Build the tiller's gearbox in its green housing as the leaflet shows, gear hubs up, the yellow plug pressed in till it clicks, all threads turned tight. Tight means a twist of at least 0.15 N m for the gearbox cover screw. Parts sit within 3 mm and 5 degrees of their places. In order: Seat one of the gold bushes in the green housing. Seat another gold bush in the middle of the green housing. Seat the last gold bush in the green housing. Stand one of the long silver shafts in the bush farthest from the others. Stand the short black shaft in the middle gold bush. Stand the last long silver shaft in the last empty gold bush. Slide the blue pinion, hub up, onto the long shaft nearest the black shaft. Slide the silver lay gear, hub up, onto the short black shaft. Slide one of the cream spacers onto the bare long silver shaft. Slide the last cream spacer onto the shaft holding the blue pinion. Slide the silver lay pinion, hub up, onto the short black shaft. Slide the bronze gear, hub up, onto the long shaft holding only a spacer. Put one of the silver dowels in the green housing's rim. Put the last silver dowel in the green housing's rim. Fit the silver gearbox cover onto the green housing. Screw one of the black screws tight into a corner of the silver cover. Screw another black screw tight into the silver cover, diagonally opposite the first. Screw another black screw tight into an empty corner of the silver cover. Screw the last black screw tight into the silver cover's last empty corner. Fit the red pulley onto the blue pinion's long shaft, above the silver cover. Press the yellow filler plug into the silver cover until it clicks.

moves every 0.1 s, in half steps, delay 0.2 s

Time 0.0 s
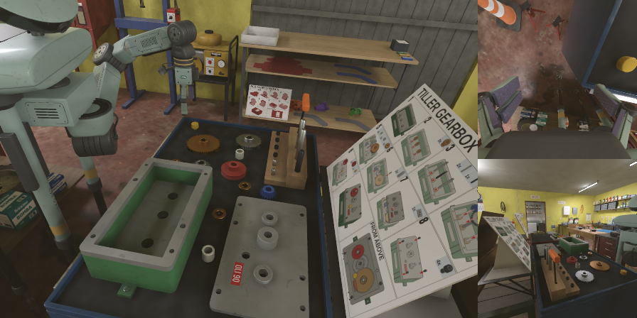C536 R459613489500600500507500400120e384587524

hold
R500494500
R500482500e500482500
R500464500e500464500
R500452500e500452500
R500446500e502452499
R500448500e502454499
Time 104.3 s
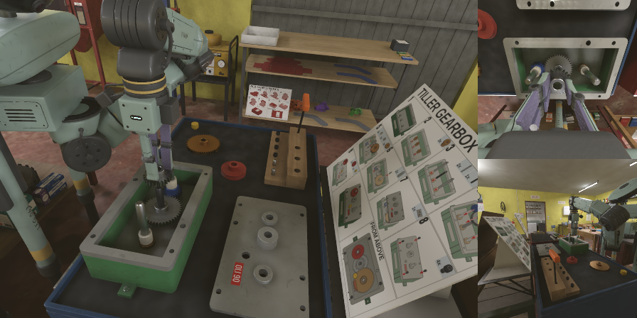C536 R467583358500600500483500401025e473555442

R500500500
hold
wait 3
R501508502
R501518502
R501526502
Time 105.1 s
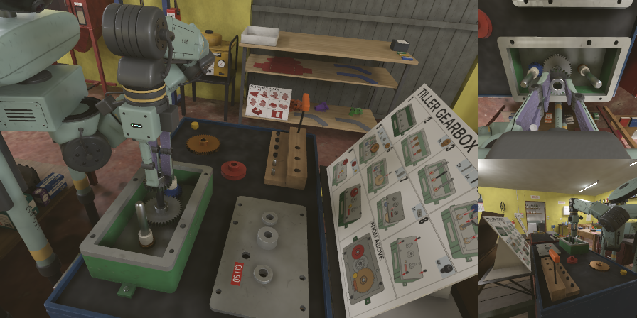C536 R467586358500600500483500401025e473556443

R500530500
R498542501
R500550500
R500542500
R500528500
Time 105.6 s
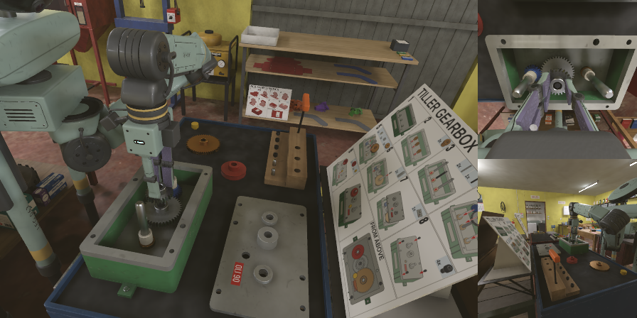C536 R467595358500600500483500401025e475559444

R500514500
hold
hold
R500500500502500499510
hold
hold
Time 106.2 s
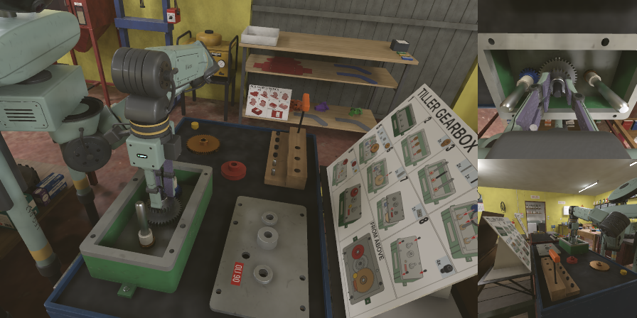C536 R467600358500600500483500401025e476562445

hold
R500488500
R500466500
R499438504
R501412510e480466495
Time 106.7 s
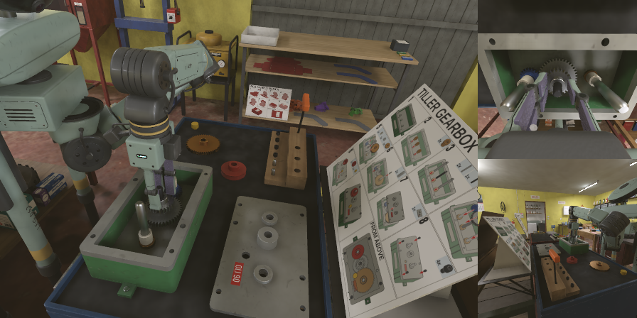C536 R467598358500600500483500401036e476560444

R507414533e475476515
R512442571500498500500e475504548
R518474601500496500503e476532574
R522494614500496500500e467542587
R521512612502496499500e450538594
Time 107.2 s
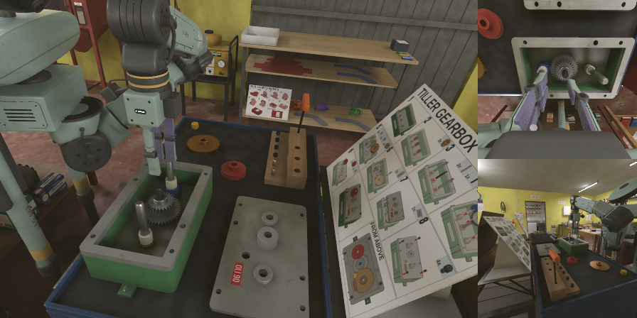C536 R469580368500600500484500401036e470559452

R519528613502496499500e434536596
R518540609502496501500e429538591
R520550606e425546586
R519554603502496499500e415538576
R518554601502496499500e398524568
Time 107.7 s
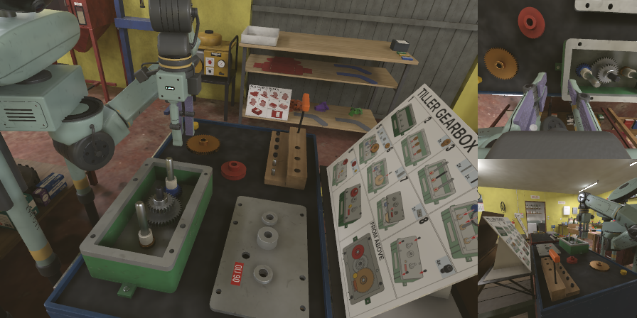C536 R474586397500600499487499401039e454570476

R519554603502496499500e381508558
R518554601e375498545
R516548591500496500500e386490530
R513540579e409490518
R510532561e443502511
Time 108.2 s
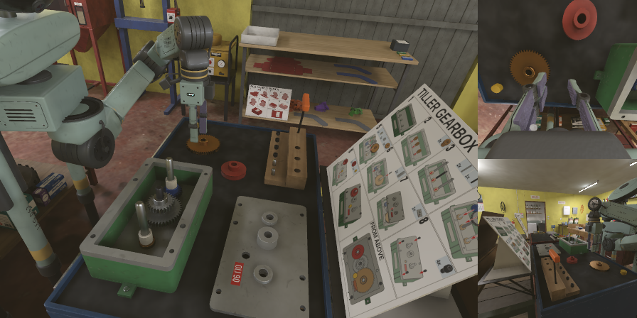C536 R478599421500600500490500401039e431574489

R508522539
R506512521
hold
R501500502502498499500
hold
